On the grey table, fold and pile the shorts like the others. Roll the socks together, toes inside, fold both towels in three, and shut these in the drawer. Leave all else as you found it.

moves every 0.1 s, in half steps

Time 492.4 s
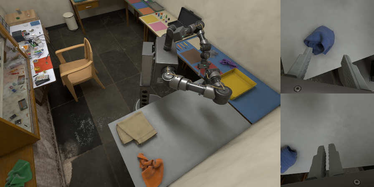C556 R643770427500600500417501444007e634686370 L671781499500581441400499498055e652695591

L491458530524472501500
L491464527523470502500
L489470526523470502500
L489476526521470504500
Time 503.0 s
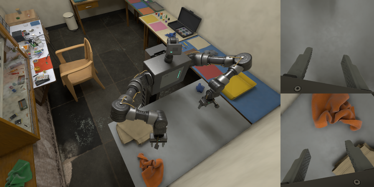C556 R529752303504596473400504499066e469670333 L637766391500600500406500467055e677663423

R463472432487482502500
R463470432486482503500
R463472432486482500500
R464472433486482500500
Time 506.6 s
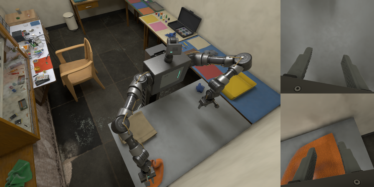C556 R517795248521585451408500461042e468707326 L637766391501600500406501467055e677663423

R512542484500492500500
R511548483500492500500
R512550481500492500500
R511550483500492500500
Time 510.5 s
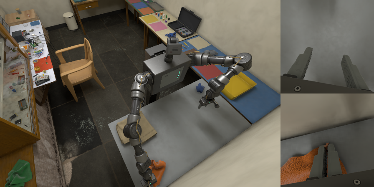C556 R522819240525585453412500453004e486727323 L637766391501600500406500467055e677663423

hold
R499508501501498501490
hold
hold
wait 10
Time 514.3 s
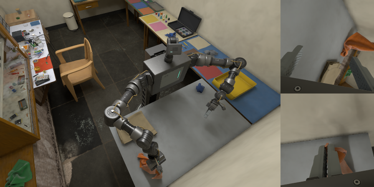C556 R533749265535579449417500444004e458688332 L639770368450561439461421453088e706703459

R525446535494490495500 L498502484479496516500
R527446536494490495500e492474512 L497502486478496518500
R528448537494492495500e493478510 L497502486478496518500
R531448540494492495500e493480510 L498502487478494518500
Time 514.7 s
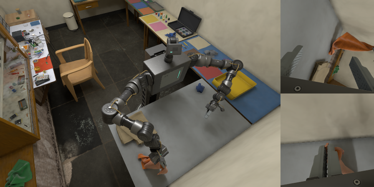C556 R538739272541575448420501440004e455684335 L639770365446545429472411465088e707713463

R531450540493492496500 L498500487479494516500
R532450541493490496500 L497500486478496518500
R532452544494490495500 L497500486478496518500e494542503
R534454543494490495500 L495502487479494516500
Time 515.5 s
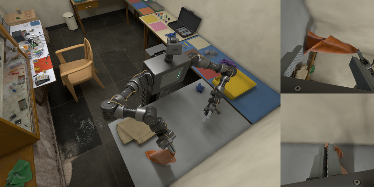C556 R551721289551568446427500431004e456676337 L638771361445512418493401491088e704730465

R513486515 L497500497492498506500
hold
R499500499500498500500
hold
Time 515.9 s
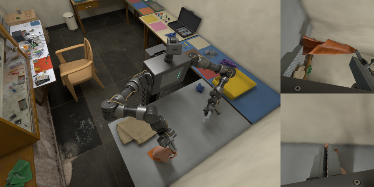C556 R552720290552567447428500431004e456675337 L637771360445508417495400493088e704733465

hold
L501500501
hold
hold
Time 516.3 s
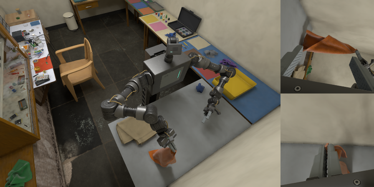C556 R552719290552567447428500430004e456675337 L638771360445509417495400493088e704733465

hold
hold
hold
hold
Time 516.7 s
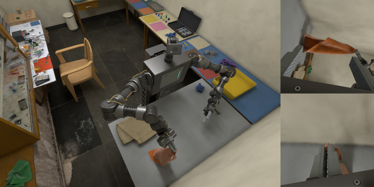C556 R552720290552567447428500430004e456675337 L638771360445509417495400493088e704733465

hold
hold
hold
hold
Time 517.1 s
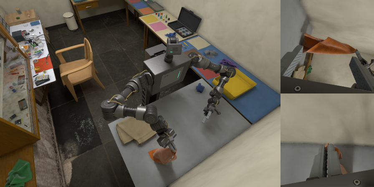C556 R552720290552567447428500430004e456675337 L638771360445509417495400493088e704733465

hold
hold
hold
hold
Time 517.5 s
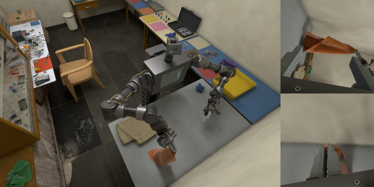C556 R552720290552567447428500430004e456675337 L638771360445509417495400493088e704733465

hold
hold
hold
hold
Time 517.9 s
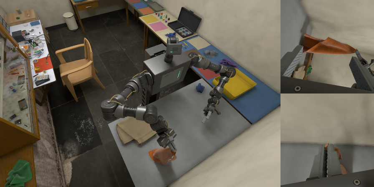C556 R552720290552567447428500430004e456675337 L638771360445509417495400493088e704733465

hold
hold
hold
hold
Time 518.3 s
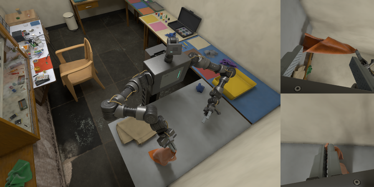C556 R552720290552567447428500430004e456675337 L638771360445509417495400493088e704733465

hold
hold
hold
hold
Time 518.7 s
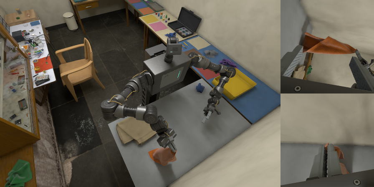C556 R552720290552567447428500430004e456675337 L638771360445509417495400493088e704733465

hold
hold
hold
hold
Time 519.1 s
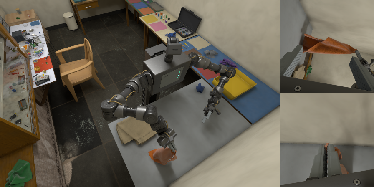C556 R552720290552567447428500430004e456675337 L638771360445509417495400493088e704733465

hold
hold
hold
hold
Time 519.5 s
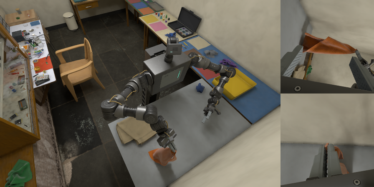C556 R552720290552567447428500430004e456675337 L638771360445509417495400493088e704733465

hold
hold
hold
hold
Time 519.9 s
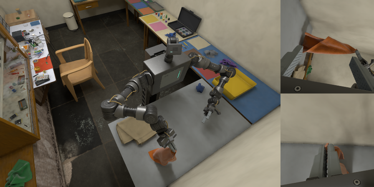C556 R552720290552567447428500430004e456675337 L638771360445509417495400493088e704733465

hold
hold
hold
hold
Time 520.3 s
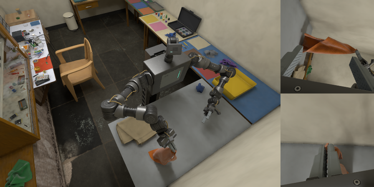C556 R552720290552567447428500430004e456675337 L638771360445509417495400493088e704733465

hold
hold
hold
hold
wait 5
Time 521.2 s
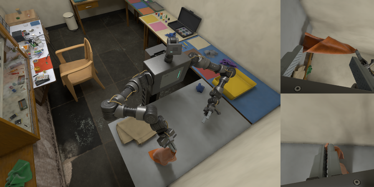C556 R552720290552567447428500430004e456675337 L638771360445509417495400493088e704733465

R503494506499494499500 L500498500497502497467
R507486510499490499500 L500494500494504492500
R510478515497484497500 L500490503488506486500
R513472518498480496500 L500486506484506482500
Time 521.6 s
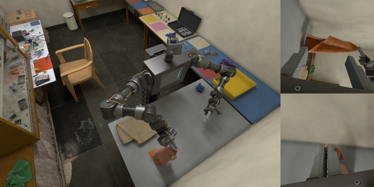C556 R554717292556566450434500425004e455675337 L638770360443508418488401499064e704732465

R515470519497478494500 L500486506481508479500
R516470521497478494500 L499484504481508479500
R516472521497478494500 L499486504481508479500
R518474522498478496500e493496507 L499486504482508481500
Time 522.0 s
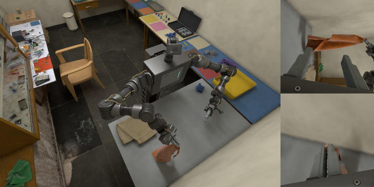C556 R556712296564563457444501417004e452676339 L638767361440506420475404511055e704730465

R519474523498478496500 L500484506482508481500e504484498
R519474523498478496500 L500484506482508481500e504482498
R519474523497478494500 L497484506481508479500e504482498
R519476523497478494500 L497484506481508479500
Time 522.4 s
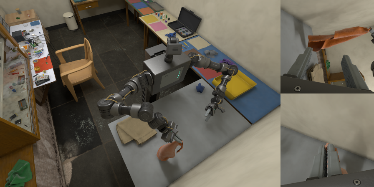C556 R561706301573560467458501409004e451676340 L637764362436505423462411526055e705727465

R519478523497478494500 L497484506481508479500
R519480526498476496500 L499484504482508481500
R519480526498476496500 L497484506482508481500
R521480528497476494500 L497484506481506479500
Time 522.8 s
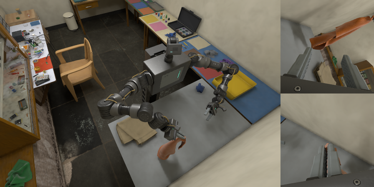C556 R564702306579558479473501404004e451676339 L637760363433505426452422539055e706725465

R521482525497478494500 L496482504481506479500
R521484528498476496500 L496482504481508482500
R521484528500474494500 L496482504481508482500
R522484529500472494500 L496482504481508485500
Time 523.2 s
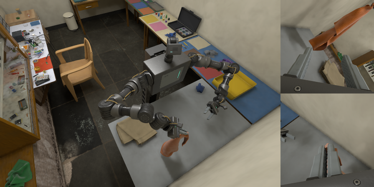C556 R569698312583554492490500401004e452677338 L636757364430504429444435551055e706722465

R522486529501472496500 L496480504480508486500
R522486532501472496500 L496480504480506486500
R522486532503472494500 L495480506478506485500
R524486533503470494500 L493480507478508485500
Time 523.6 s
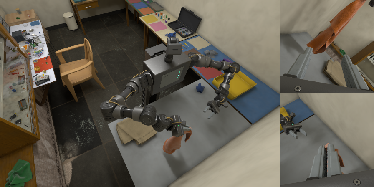C556 R573696318585552508509502400004e455677336 L635753365427502432441449562055e707721466

R524486533500470494500 L495478506480508486500e503484497
R524486533500470494500 L495478506481506485500e501482496
R525488535503472494500e527492489 L493478504480506484500
R525488535503472494500 L492480506480508484500
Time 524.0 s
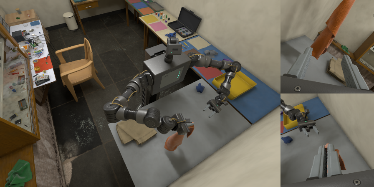C556 R578693325584548526528502404004e460676334 L634749366424501435439465571055e707718465

R525488535500472494500 L492478506480508486500
R525490535501472496500 L492478506480508486500
R527490536501472496500 L492478506480506486500
R528492535503470494500 L492478506478506485500
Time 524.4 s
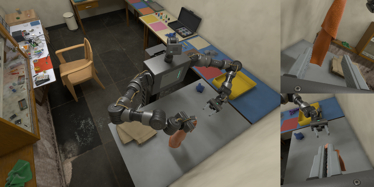C556 R582691331579546540544501410004e467675332 L632745367421500439440480578055e707715465

R527492536501470493500 L490478507478508485500
R525492535503472494500 L492478506481508485500
R521494530501478496500 L493480504484506488500
R516496524500482497500 L493486504488504492500
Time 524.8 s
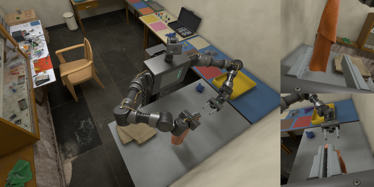C556 R588690338572543555561500421004e475675329 L631740368418500443443498582055e707713465

R507498513 L496492504
hold
R499500501 L500498500499500499500
hold
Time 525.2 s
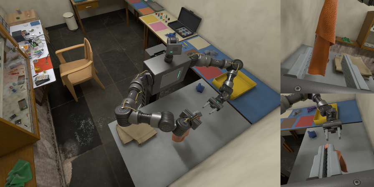C556 R589690339570542557563500422004e477675328 L630739369417500443443500583055e707712465

L500500500500500500500
hold
hold
L500500500
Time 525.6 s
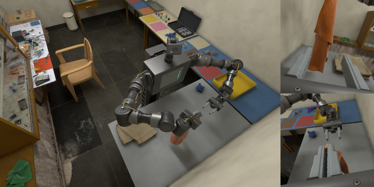C556 R589690339570542557563500422004e477675328 L630740369417500444444500583055e707712465

hold
hold
hold
hold
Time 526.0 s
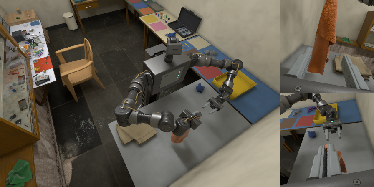C556 R589690339570542557563500422004e477675328 L630740369417500443443500583055e707712465

hold
hold
hold
hold
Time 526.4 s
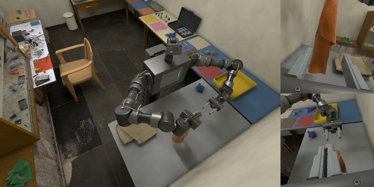C556 R589690339570542557563500422004e477675328 L630740369417500443443500583055e707712465

hold
hold
hold
hold
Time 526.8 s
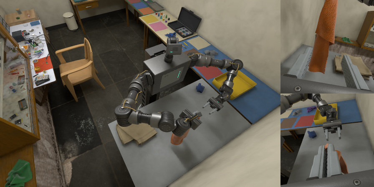C556 R589690339570542557563500422004e477675328 L630740369417500444444500583055e707712465

hold
hold
hold
hold
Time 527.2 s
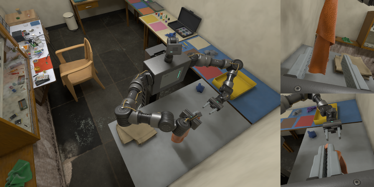C556 R589690339570542557563500422004e477675328 L630740369417500444444500583055e707712465

hold
hold
hold
hold
